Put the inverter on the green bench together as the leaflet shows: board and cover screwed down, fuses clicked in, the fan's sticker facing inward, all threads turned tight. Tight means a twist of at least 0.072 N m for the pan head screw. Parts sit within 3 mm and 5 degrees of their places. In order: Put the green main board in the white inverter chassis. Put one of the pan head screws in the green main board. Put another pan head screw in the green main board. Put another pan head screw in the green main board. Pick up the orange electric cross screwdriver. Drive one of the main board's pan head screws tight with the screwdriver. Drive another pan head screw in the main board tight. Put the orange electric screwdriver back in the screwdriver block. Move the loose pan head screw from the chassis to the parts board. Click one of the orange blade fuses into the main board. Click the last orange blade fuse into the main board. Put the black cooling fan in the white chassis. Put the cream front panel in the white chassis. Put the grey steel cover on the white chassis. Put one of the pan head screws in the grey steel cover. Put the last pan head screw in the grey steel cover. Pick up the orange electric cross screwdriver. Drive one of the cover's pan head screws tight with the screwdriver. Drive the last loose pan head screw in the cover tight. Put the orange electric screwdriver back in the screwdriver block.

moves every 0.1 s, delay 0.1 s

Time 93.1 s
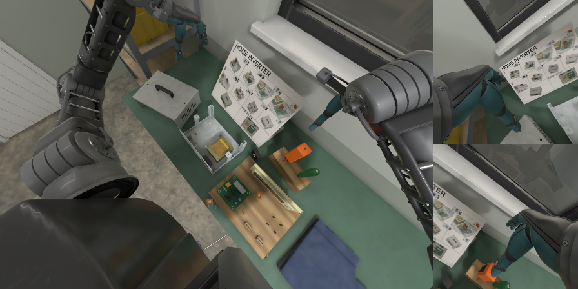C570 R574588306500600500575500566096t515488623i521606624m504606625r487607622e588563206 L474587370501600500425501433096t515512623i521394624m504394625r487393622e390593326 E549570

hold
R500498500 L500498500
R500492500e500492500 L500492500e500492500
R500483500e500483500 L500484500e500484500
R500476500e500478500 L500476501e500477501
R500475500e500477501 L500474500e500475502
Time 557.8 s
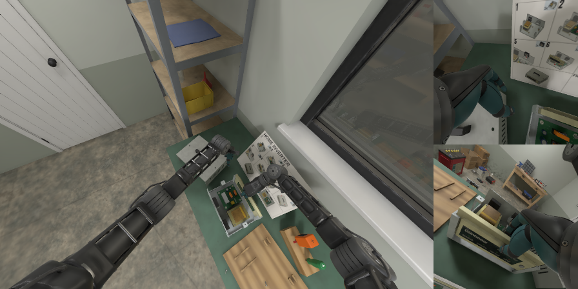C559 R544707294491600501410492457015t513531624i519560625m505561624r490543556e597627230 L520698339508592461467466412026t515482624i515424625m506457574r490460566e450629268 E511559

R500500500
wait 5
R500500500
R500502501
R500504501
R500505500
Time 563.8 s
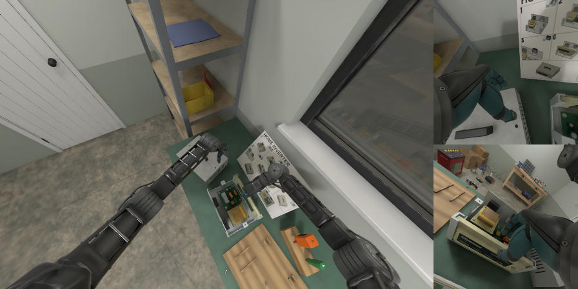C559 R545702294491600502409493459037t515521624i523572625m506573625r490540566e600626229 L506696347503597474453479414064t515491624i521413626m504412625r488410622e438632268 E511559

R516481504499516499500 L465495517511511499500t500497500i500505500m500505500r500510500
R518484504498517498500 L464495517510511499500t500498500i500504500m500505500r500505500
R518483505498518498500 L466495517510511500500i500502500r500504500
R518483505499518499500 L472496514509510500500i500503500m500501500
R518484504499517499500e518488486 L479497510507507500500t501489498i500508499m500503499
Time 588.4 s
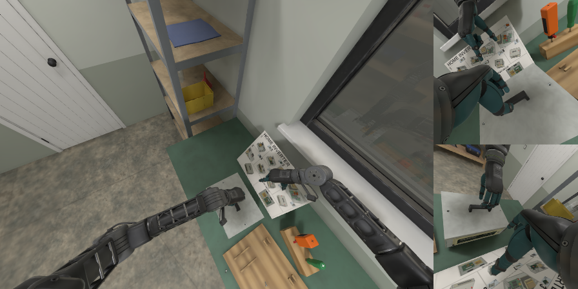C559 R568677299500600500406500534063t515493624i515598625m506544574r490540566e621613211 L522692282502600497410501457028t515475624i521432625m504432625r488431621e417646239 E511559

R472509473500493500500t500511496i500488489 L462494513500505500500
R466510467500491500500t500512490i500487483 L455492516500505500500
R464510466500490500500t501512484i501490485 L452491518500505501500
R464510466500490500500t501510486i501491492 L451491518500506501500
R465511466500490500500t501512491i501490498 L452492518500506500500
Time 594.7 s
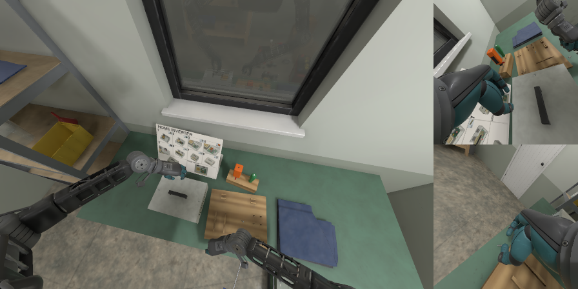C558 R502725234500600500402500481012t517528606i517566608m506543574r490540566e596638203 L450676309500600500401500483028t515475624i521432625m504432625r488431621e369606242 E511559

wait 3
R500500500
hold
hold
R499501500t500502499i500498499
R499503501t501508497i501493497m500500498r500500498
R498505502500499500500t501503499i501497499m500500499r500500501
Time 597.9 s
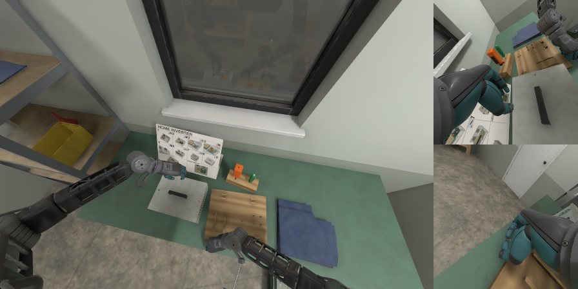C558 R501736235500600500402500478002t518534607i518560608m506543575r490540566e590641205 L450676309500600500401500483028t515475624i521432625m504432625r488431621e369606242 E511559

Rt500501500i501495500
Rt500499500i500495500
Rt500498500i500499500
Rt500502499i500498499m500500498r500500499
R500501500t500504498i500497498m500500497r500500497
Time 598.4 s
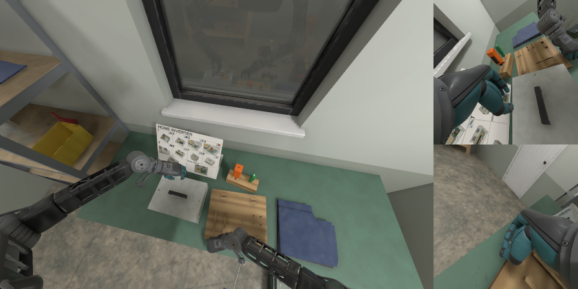C558 R501736235500600500402500478000t518535607i519553608m506543575r490540566e590641205 L450676309500600500401500483028t515475624i521432625m504432625r488431621e369606242 E511559

Rm500500497
Rt500503499i500497499m500500497r500500497
Rm500500497r500500497
Rm500500497
R500499500t500503499m500500497r500500497
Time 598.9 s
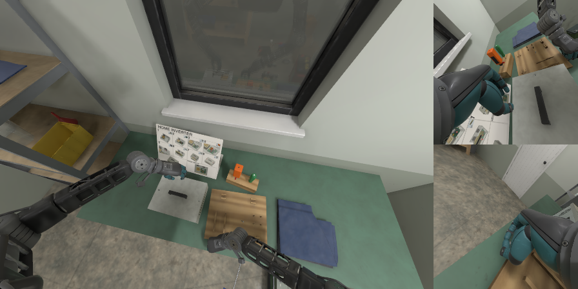C558 R501736235500600500402500478000t518538606i519552607m507543570r490541562e590641205 L450676309500600500401500483028t515475624i521432625m504432625r488431621e369605242 E511559

R500495500m500500497
R500491500i501496498m500500497r500501497
R500488500
R500487501
R500487501m500501499r500501499
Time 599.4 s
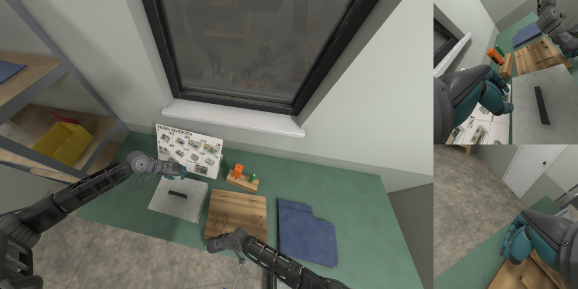C558 R501733235500600500402500478000t518538606i519552608m507543566r490541558e592640205 L450676309500600500401500483028t515475624i521432625m504432625r488431621e369606242 E511559

R500490500
R500495500
hold
R500500500
hold
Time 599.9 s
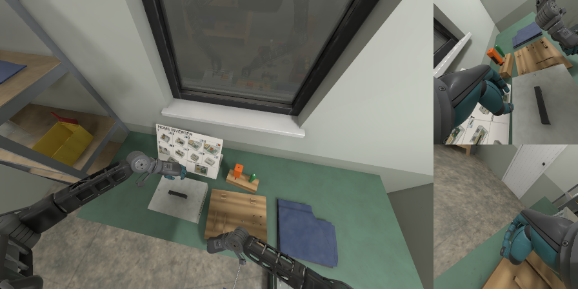C558 R501729235500600500402500478000t518538606i520552608m507544565r490542557e594640205 L450676309500600500401500483028t515475624i521432625m504432625r488431621e369606242 E511559

hold
R500494502500503500500
R501490506500506500500
R503492511500511500500
R503498516500515500500
R503500519500518500500
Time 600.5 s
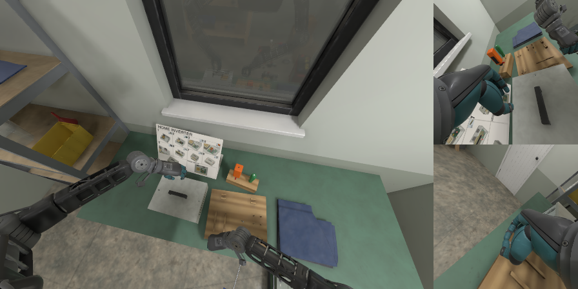C558 R502726238500600500400500490000t518538606i520552608m507544565r490542557e595639203 L450676309500600500401500483028t515475624i521432625m504432625r488431621e369606242 E511559

R503500520500518500500
R503500519501518500500
R503501519501519500500
R503501519500519500500
R503501520500518500500
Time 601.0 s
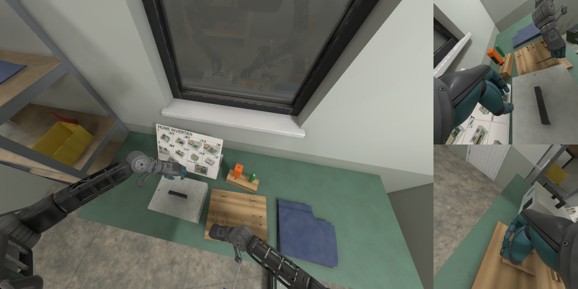C558 R503726249500600500403500524000t518538606i520552608m507544565r490542557e593641197 L450676309500600500401500483028t515475624i521432625m504432625r488431621e369606242 E511559

R503501520501518500500
R503501519501519500500
R504501518500519499500
R504500519500518499500
R503500520501518500500
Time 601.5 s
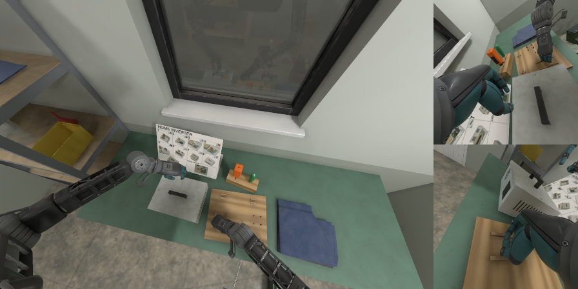C558 R505726259500600500417500555000t518538606i520552608m507544565r490542557e586644190 L450676309500600500401500483028t515475624i521432625m504432625r488431621e369606242 E511559

R503500520501518500500
R503501519500518500500
R504501519500519499500
R504501519500519499500
R503500518501518499500e473503494
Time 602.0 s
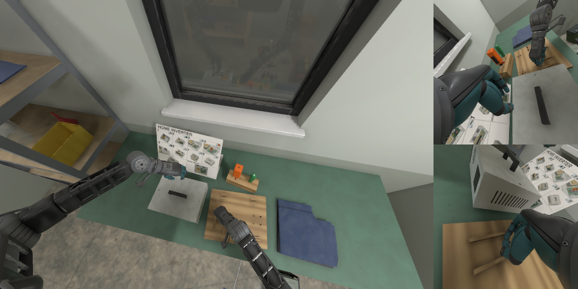C558 R507727270500600500440500580000t518538606i520552608m507544565r490542557e573647183 L450676309500600500401500483028t515475624i521432625m504432625r488431621e369606242 E511559

R503500519501518499500e478503500
R504500520501519500500e480502503
R503501520500519500500e480502506
R503501518500518500500e481501508
R502500515500515499500e487501508
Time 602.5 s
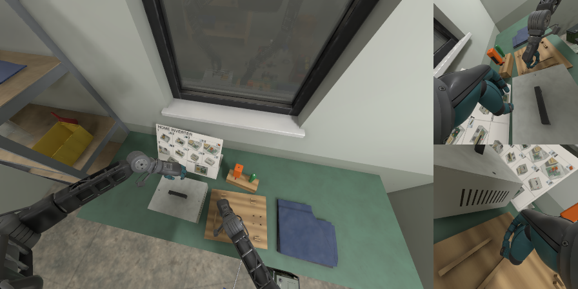C558 R508727280500600500471500596000t518538606i520552608m507544565r490542557e561648183 L450676309500600500401500483028t515475624i521432625m504432625r488431621e369606242 E511559

R502500512500511499500e494501509
R501500507500506500500e498501506
R501500502501502500500
hold
hold
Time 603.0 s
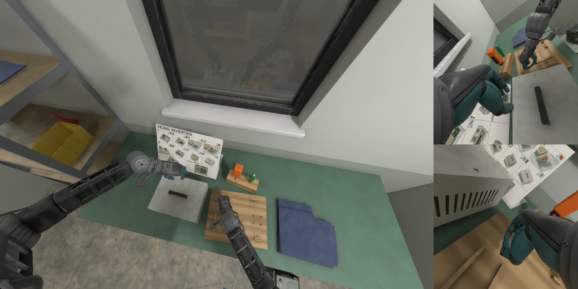C558 R509727284500600500484500599000t518538606i520552608m507544565r490542557e558649186 L450676309500600500401500483028t515475624i521432625m504432625r488431621e369606242 E511559

hold
hold
R500502499
R500504498e504500502
R500505497e505500503
R500505498e505500503
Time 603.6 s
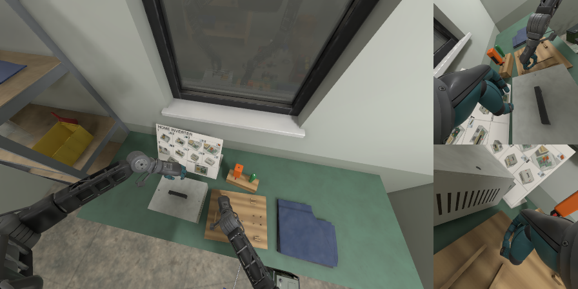C558 R509728283501600501484500599000t518538606i520552608m507544565r490542557e558649186 L450676309500600500401500483028t515475624i521432625m504432625r488431621e369606242 E511559

R499505498e503500503
R500505498t501503499i500496497e503500502
R500506498500499500500e503500502
R500505498
R500504499
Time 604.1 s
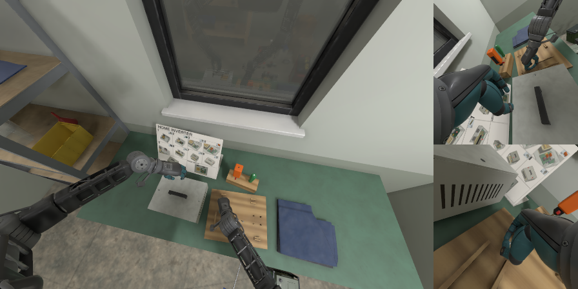C558 R509731282501600500483500599000t518538606i519552608m507544565r490542557e560649188 L450676309500600500401500483028t515475624i521432625m504432625r488431621e369606242 E511559

R500504500
R500504500
R500504500
R500505500
R500500500
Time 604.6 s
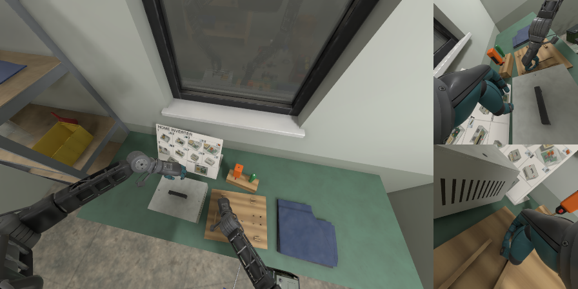C558 R509733282500600501483499599000t518538606i519551607m507544565r490542557e560649188 L450676309500600500401500483028t515475624i521432625m504432625r488431621e369606242 E511559

hold
hold
hold
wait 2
Rt500502500i500497498
Rt500501500i500499500
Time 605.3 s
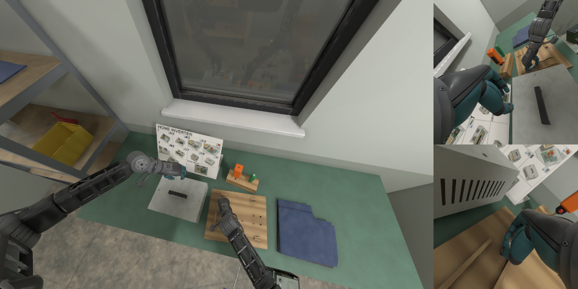C558 R509733282501600501483500599000t518538606i519551607m507544565r490542557e560649188 L450676309500600500401500483028t515475624i521432625m504432625r488431621e369606242 E511559

Rt500499500i500501500
Rt500496500i499504500
Rt500494500i499507500
Rt499490502i498513500m500501503r500499504
Rt499495500i498513500m500500504r500498506
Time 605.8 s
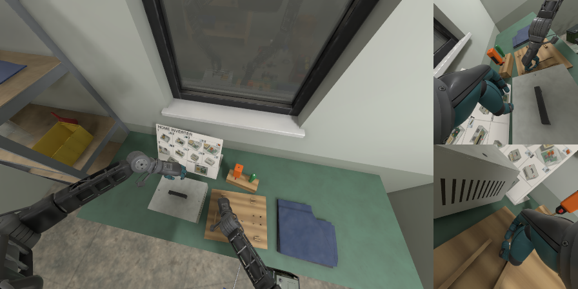C558 R509733282501600500483500599003t518533606i519557607m507544565r490542557e560649188 L450676309500600500401500483028t515475624i521432625m504432625r488431621e369606242 E511559

Rt500497500i499511500m500500506r500498506
Ri500502500m500500505r500499505
Rm500499505
Rt500502499
Rt500505498i500497499m500499499r500501498
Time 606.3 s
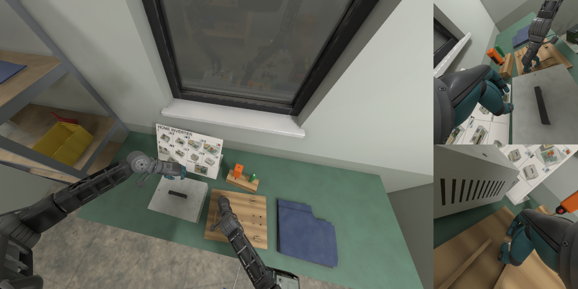C558 R509733282501600501483500599012t518528606i518566607m507544573r490540565e560649188 L450676309500600500401500483028t515475624i521432625m504432625r488431621e369606242 E511559

Rt500504499m500500497r500500497
Rm500500497r500500497 Li500499500
Ri500499500m500500497r500500497 Lt500505502i500493502m500505497r500501500
Ri500499500m500500497r500500497 Lt499517502i498481502m501517485r500513492
Ri500498500m500500497r500500497 Lt500528501i496470500m501525465r502528472
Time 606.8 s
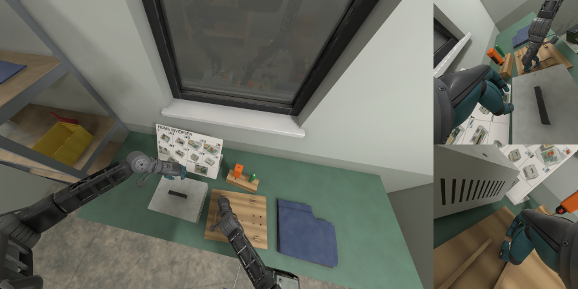C558 R509733282501600500483500599006t518533605i518564606m507543569r490540561e560649188 L450676309500600500401500483031t515478625i521427627m504435623r488432621e369606242 E511559

Rm500500497r500501497 Lt500531498i495472497m502518457r502525457
Ri500498500m500500497 Li496482496m501507471r502513457
Rm500501498 Lt500511497m501500485r501502477
Rr500501499 Lm500499494r500501492
Rm500501499 Lr500499496
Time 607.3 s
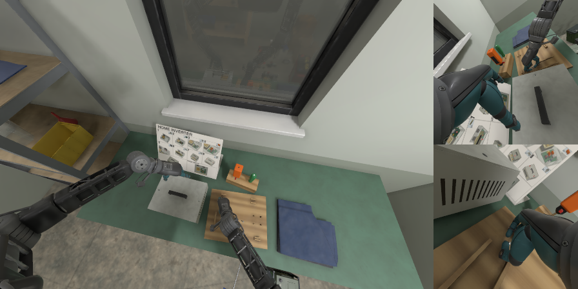C558 R509733282501600501483500599005t518533605i518561606m507544565r490541558e560649188 L450676309500600500401500483070t515511623i515395624m506457577r490460570e369606242 E511559

Rt500497501i500502501m500500502r500500502
R500499500t500496501i500504501m499499509r500498509 L502501499500499500500t500488502i500506502r500499497
R500494500m500498508 L508504496500495500500t500484500i500511502
R500488499m500500506 L515509491500491500500t500484497i500512501
R501479499e515499500 L523514487500486500500t500489492i500511497
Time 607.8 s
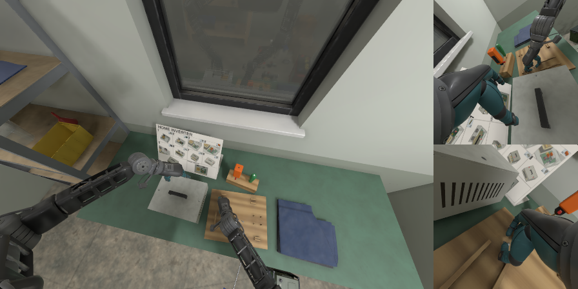C558 R509731282500600501483499599010t518529606i518565607m506543573r490540565e560649188 L452678308500600500402500478054t515499624i515403626m506456574r490460566e370606242 E511559

R504471501e522499501 L529517484500483500500t501488484i500510491
R515464504e525498499 L532518483500482500500t501490486i501513483
R524462505e522497493 L532518483500481500500t501488490i501511485
R530461507e522496493 L532518483501481500500t501489496i501510491
R532461507 L531518484501481500500t500495499i501510498
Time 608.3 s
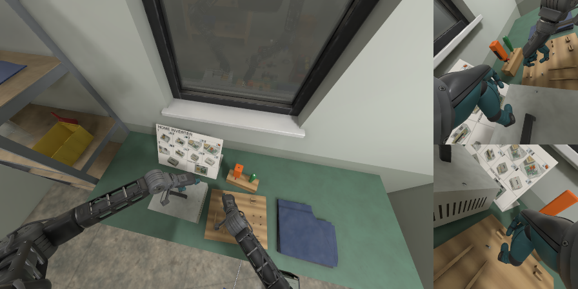C558 R516714284500600501483499599011t518529606i518565608m506544574r490540566e570648186 L468687300500600499414500449026t516481607i516423608m506456574r490460566e375616237 E511559

R532461508 L531517484500481500500t500498500i501505500
R532461507 L531517484500481500500i501504500
R532461508 L531517484501481500500i500502500
R531461507 L531518484501481501500t501497500
R531461508 L531518484501481501500t500499499i500502499
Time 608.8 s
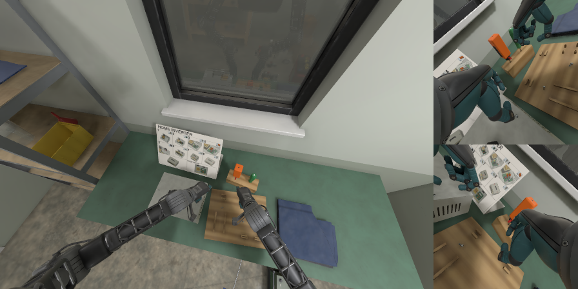C558 R533693288500600501483499599011t518529606i518565608m506544574r490540566e584644186 L485697291501600500437500423017t517477606i517432608m506456574r490460566e392635224 E511559

R530462507 L531518484501481500500t500495499i501506498m500500497r500500498
R525469506 L531518484500481500500t500499500i500502500m500500499r500501500
R518477504 L531518483500482501500t500496499i500503499m500500498r500500498
R510488503 L530518484500482501500t500501501i499497501m500500502r500500501e545508478
L529519484501481500500e536505492
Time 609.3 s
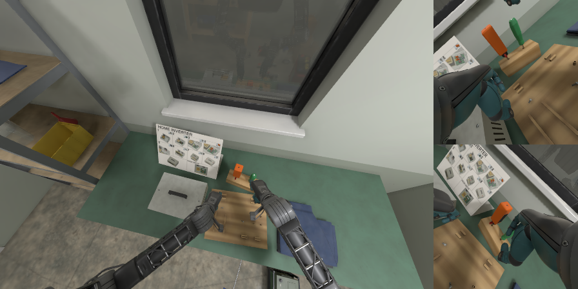C558 R545676291500600501483499599011t518529606i518565608m506544574r490540566e594640188 L501707282500600499467499406011t517472605i518435607m506456572r490460564e417646207 E511559

L522524488501481500500e527504504
L514527493501483500500e520504512
R500500500 L507526497500486500500i500499500e515502513
L502521499500489500500e512501508
L500512500500494500500
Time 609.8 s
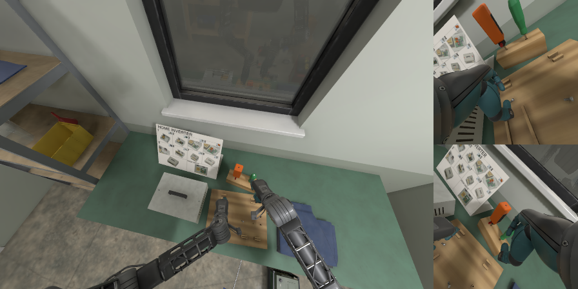C558 R546676291501600501483500599011t518529606i518565608m506544574r490540566e595640189 L510720278500600500497500400014t517474607i517432608m506456574r490460566e431648208 E511559

hold
hold
hold
hold
L499510501
L498518501
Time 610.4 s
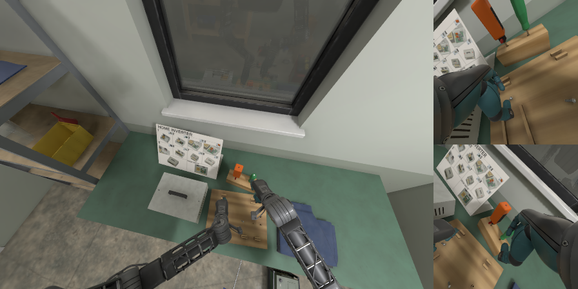C558 R546676291500600501483500599011t518529606i518565608m506544574r490540566e595640188 L510722278500600500500500400015t517474607i517432608m506456574r490460566e433649209 E511559

L499514501
L500505500
hold
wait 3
L499501500t501495500i501505500
L498503501500499500500
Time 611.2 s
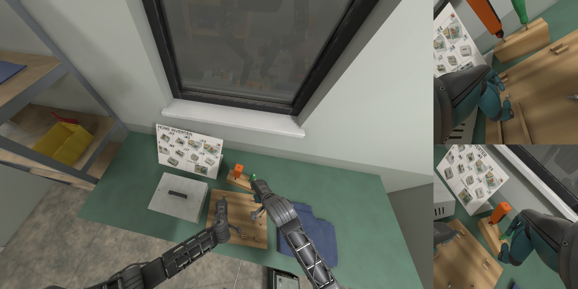C558 R546676291500600501483500599011t518529606i518565608m506544574r490540566e595640188 L509727278500600500500500400014t517474607i517432608m506456574r490460566e434649210 E511559

L497505502500498500500t500498500i499500500
L498504503500498500500t500496498i500503498m500500499r500500499
L498504503t500499500i500502500m500500501r500500501
L498505503500498500500t500499499i501505499m500500499r500500499
L497505502t500501501i500500501m500500501r500500501
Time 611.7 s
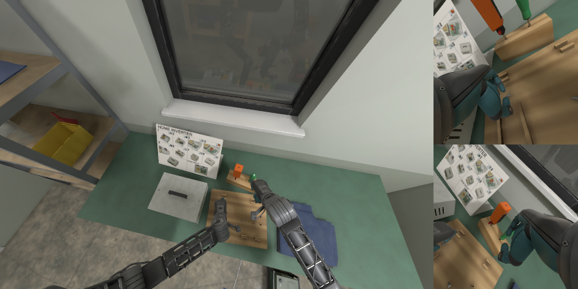C558 R546676291501600501483500599011t518529606i518565608m506544574r490540566e595640188 L508729279500600500503500400006t518468606i518437607m506457574r490460566e435649210 E511559

L498504502500498500500
L498504502
L499504502500499500500
L500504501
L500504501
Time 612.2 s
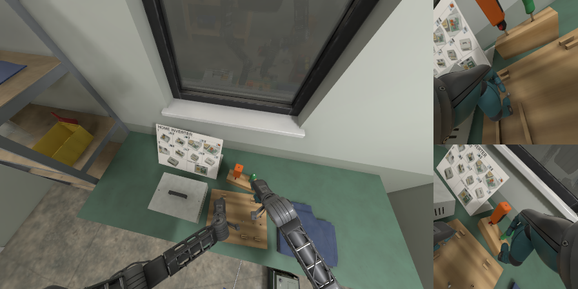C558 R546676291500600501483500599011t518529606i518565608m506544574r490540566e595640188 L507731280500600500506500400007t518469607i518437608m506457575r490460566e436649211 E511559

L500504500
L500504500
L500504500
L500504500
L500504500
